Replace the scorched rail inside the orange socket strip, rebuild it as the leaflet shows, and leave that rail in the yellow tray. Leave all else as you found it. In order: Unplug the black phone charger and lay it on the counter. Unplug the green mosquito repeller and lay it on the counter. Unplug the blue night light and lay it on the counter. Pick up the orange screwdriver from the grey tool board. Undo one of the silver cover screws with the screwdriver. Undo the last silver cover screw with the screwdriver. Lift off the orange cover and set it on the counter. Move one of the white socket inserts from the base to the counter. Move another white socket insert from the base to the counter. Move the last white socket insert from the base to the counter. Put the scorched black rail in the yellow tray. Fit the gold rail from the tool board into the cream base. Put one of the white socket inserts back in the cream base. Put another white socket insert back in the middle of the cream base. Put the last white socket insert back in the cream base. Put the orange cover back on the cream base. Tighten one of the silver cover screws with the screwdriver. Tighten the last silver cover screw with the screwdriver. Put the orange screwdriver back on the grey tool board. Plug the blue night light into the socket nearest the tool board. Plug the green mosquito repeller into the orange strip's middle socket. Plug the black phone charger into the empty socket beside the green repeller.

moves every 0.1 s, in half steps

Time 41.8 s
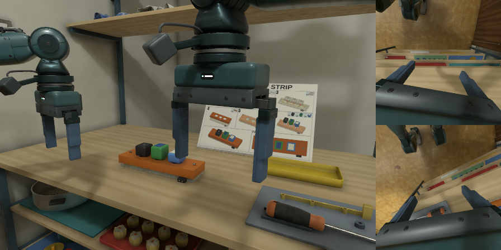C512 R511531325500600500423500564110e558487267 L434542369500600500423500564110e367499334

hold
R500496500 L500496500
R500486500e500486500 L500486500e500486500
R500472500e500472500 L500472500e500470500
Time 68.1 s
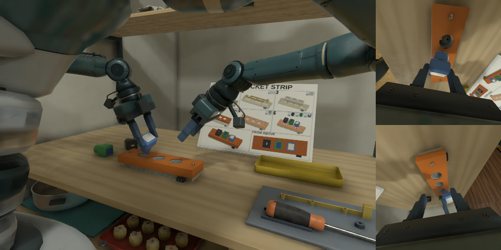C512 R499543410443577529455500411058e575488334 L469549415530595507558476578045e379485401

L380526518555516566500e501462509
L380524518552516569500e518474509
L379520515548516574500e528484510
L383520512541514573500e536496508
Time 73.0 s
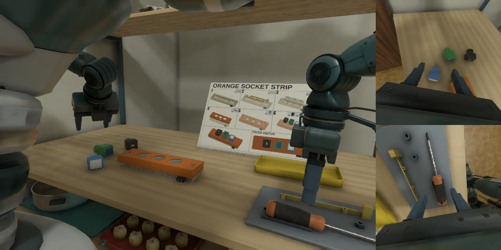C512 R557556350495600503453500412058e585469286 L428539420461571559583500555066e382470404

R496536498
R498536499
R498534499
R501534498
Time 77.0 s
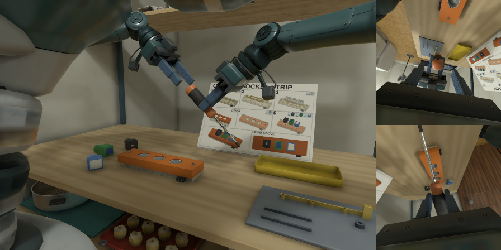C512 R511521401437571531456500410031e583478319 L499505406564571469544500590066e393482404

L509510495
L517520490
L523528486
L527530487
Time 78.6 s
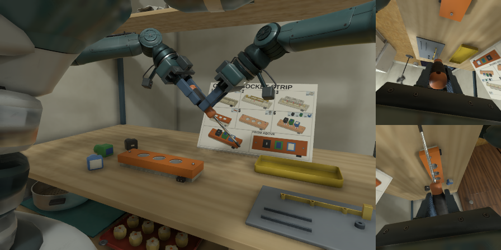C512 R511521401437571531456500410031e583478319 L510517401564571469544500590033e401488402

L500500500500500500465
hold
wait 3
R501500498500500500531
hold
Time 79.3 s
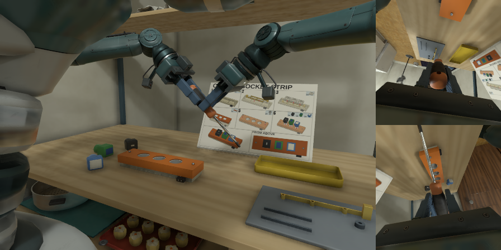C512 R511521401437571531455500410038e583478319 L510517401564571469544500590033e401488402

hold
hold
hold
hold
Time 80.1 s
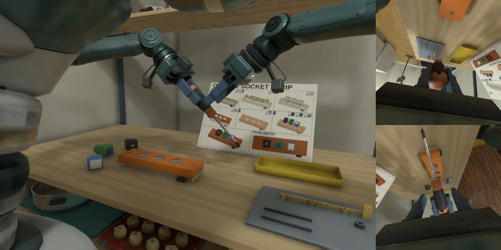C512 R516516398437571532455500411062e585476315 L510517401564571469544500590033e401488402

R541468478 L500498500514514502500
R541480480 L497498503535536504500
R533502483500498500540 L496498505553558507500
R526526489 L494498508565574510500e540444508
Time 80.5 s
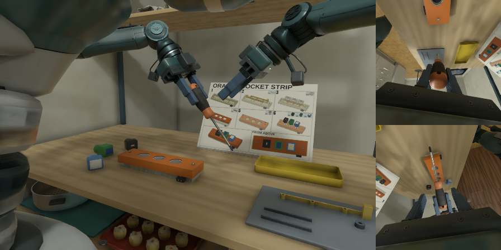C512 R524514394437571531456500410067e586474308 L509517401552581473569479569033e406484403

R506554500498500499500e499506502 L494496508566584512500
R487578512e495518522 L494494510561590514500
R472596521499500497500e491532537 L494496510555596518500
R467604523499500497500e487536547 L492496510549598522500
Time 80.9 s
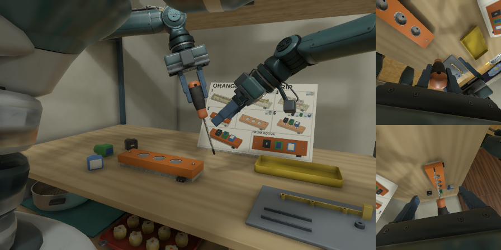C512 R521531397437572530456500410102e585478311 L508516404527595486596472498033e416472403

R467604523499500497500e483542547 L492496508541600526500
R467602521500500496500e479546545 L491498507533602529500
R471594518e479542541 L493502506524586525500
R474578515499502497500 L498510506515558517500
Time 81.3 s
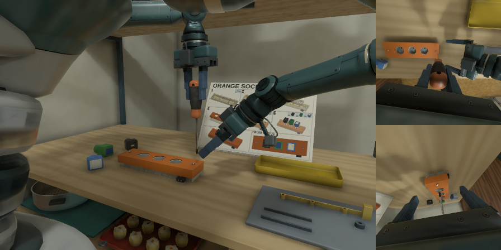C512 R515552402439573530456500410102e581487321 L506516405503600498576497435033e428465399

R482552512 L500512506507530509500
R491522505 L498506504
L500502500500502500500
hold
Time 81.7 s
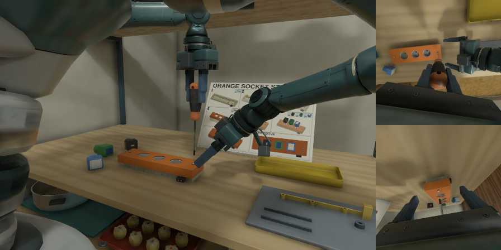C512 R513557402439574530456500410102e579490324 L506518406500600500570500429033e431465398

R502500501
hold
hold
hold
R488512508 L498508499
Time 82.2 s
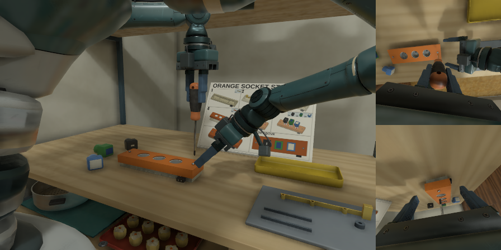C512 R513557403439574530456500410102e579490324 L506518406500600500570500429033e431465398

R477526514 L496516498
R472534516 L496520498
R473534517 L498518499
R472534515 L498512499
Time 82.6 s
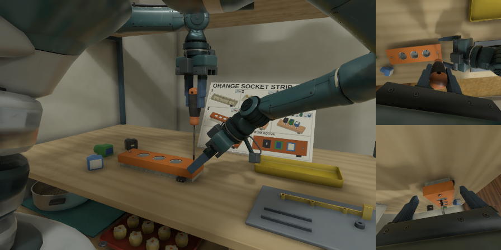C512 R508563406439574530456500410102e575495329 L506522405500600500570500429033e430467399

R476528512 L499504502503500499500
R486518507
L500498500500500500500
R500500500500502500500
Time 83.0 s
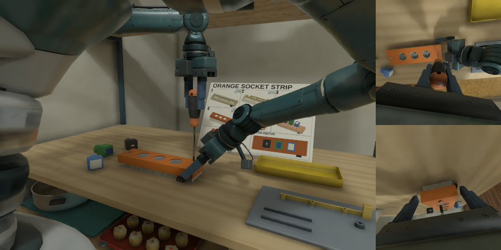C512 R505567408439574530456500410102e573497332 L505522405501600501570500429033e430467399

R500498500500502500460
R500500500500500500460
R500500500500500500460 L500500500
R500500500500500500460
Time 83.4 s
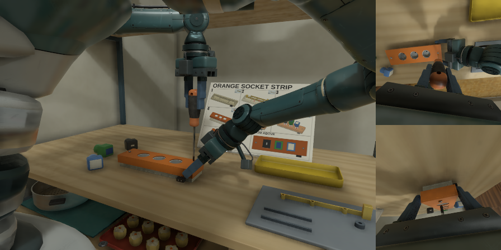C512 R504567408439574530455500411082e573497332 L505522405500600500570500429033e430467399

R500500500500500500460
R500500500500500500490
R500500500500500500490
R500500500500500500490
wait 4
L501500503
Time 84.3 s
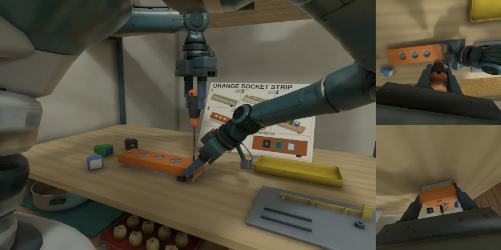C512 R504567408439574530455500411078e573497332 L505522405500600500570500429033e430467399

L500502504
L501506503
L500508500
L500512500
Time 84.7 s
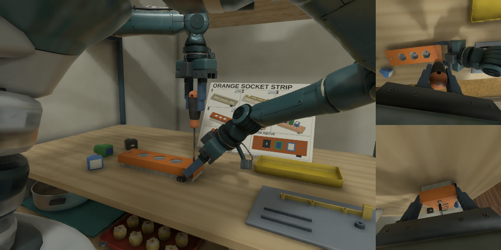C512 R504567408439574530455500411078e573497332 L506524406501600500570500429033e430468399

L500514500500492500500
L500510500500452500500
L502508501500408500500e503502499
L502506501500386500500e501502498
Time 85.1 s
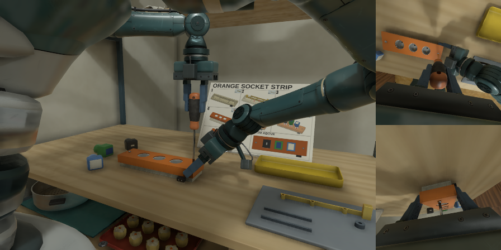C512 R504567408439574530455500411078e573497332 L506524406500600501594500466033e430468398

L502506501501382498500
L502506501501382498500e500504500
L502506501501380498500
L502506501501380498500
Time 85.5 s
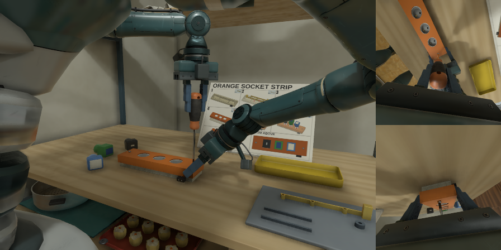C512 R504567408439574530455500411078e573497332 L506524406499600501587500550033e431469398

L502506501501388498500e500504500
L502506501501428498500
hold
hold
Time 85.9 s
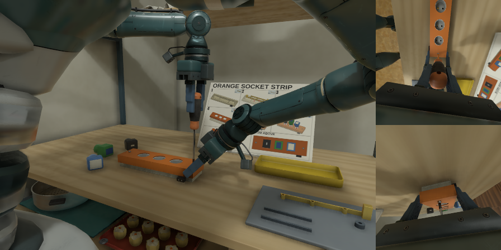C512 R504567408439574530455500411078e573497332 L506524406499600501559500581033e431469398

hold
L502506501501450498500
L500506500501402498500e499500502
L499506502501382498500
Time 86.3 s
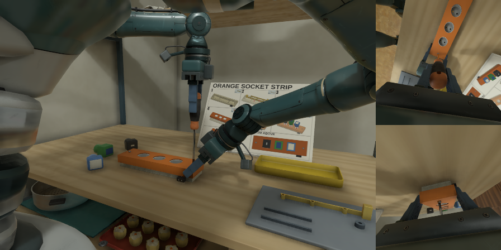C512 R504567408439574530455500411078e573497332 L506524406499600500518500598033e431469398

L499506502501380498500
L499506502501378498500
L500506500501380498500
L500506500501380498500e499504502
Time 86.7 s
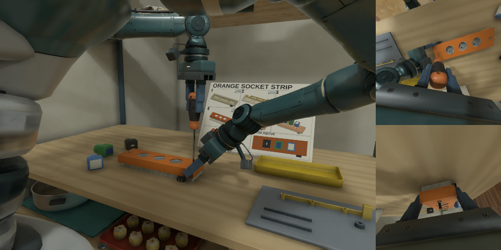C512 R504567408439574530455500411078e573498332 L505524406499600499435500576033e431470398

L500506500500380500500
L500506500501380498500
L500506500501380498500e497502503
L500506500501380498500
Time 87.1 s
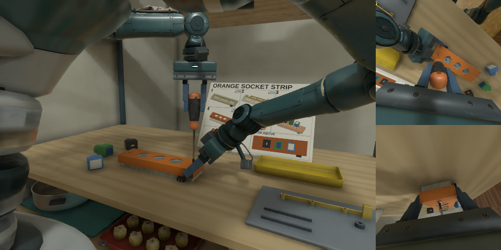C512 R504567408439574530455500411078e573497332 L505524406500600499400500499033e430470398

L500506500501380498500
L500506500501380498500
L500506500501386498500e495504502
L500506500500430500500
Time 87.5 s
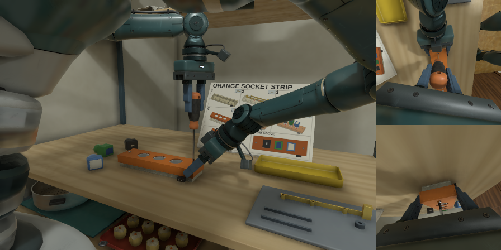C512 R504567408440574530455500411078e573497332 L505524406501600499432500426033e430471399

L500506500500474500500
R500500500
hold
L499504502500502500500
L499496502500510500500
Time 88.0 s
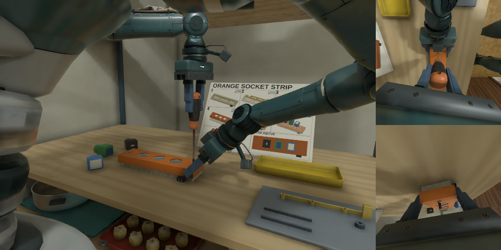C512 R504567408440574530455500411078e573497332 L505524406501600499436500423033e430471399

L499486502500524500500
L499484502500560500500
L500492500500596500500
L500498500499614502500e501494498
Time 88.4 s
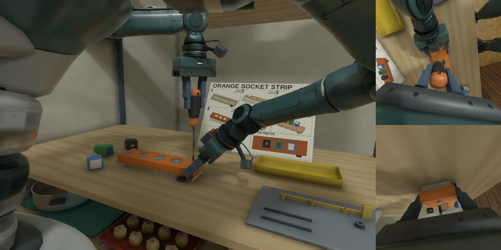C512 R504567408439574530455500411078e573497332 L505522406501600499410500456033e430470399

L500500500499616502500
L502500501500618500500
L502500501498616499500e503498499
L502498501499616502500
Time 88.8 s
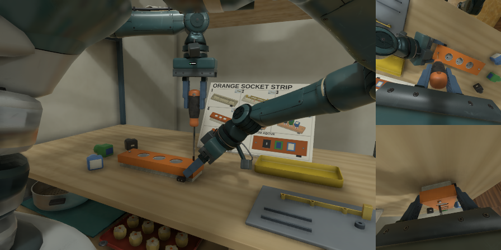C512 R504567408439574530455500411078e573497332 L505522406500600499408500539033e430469398

L502498501500616500500
L503500499500616500500e503496499
L500500500500618500500
L501500498500618500500
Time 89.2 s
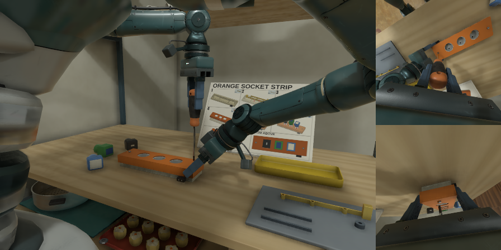C512 R504567408439574530455500411078e573497332 L506522406499600500469500595033e431468398

L501500498499618502500e503496499
L500500500499618502500
L502498501500618500500
L501500498500616500500e499494502
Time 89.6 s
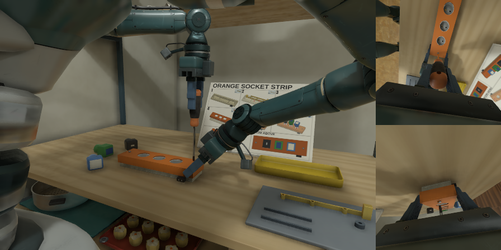C512 R504567408439574530455500411078e572497332 L506522406499600501553500585033e431468398

L501500498500616500500
L498498499500616500500
L498498499500616500500
L498500499499618502500e497494501
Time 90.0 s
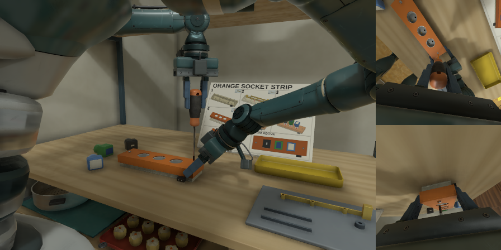C512 R504567408439574530455500411078e573497332 L506522406500600501599499516033e430468399

L500500500499618502500
L500500500500618500500
L499502497498610499500
L500510500498570499500
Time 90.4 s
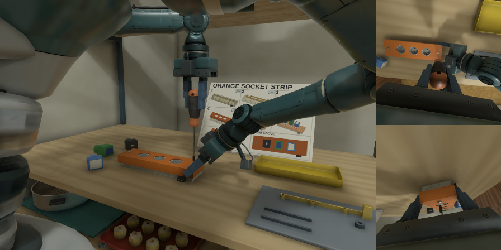C512 R504567408439574530455500411078e573497332 L505522406501600501578500437033e430468399

L500518500500518500500
L500514500500456500500e504498500
L501506498500408500500
L502504501500384500500
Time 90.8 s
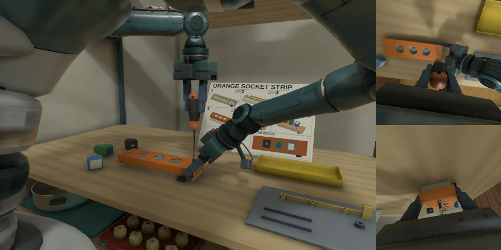C512 R504567408440574530455500411078e573497332 L505524406501600501590500456033e430468399

L502504501500380500500
L502504501500380500500
L500504500501380498500e500500500
L500504500501378498500
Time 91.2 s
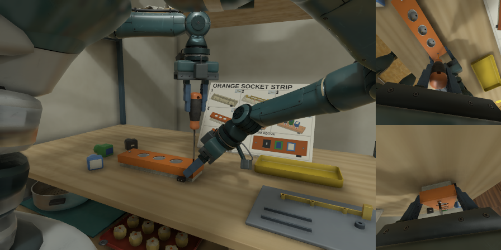C512 R504567408440574530455500411078e573497332 L506524406499600501591500541033e431469398

L499504502501382498500
L502504501500382500500
L502504501500380500500e501504498
L499504502501380498500
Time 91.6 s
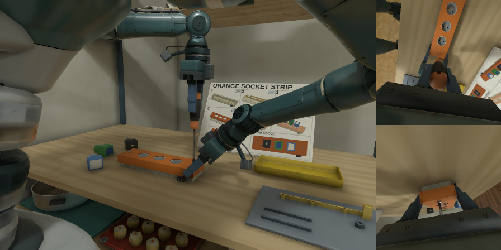C512 R504567408439574530455500411078e573497332 L506524406499600501528500596033e431470398

L499504502501380498500e499500502
L499504502501378498500
L500504500500380500500
L500504500501380498500
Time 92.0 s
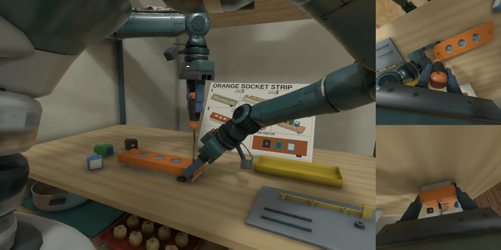C512 R504567408440574530455500411078e573497332 L505524406499600499444500583033e431470398

L500504500501380498500e495504502
L500504500501380498500
L500504500500380500500
L500504500500380500500e493502501
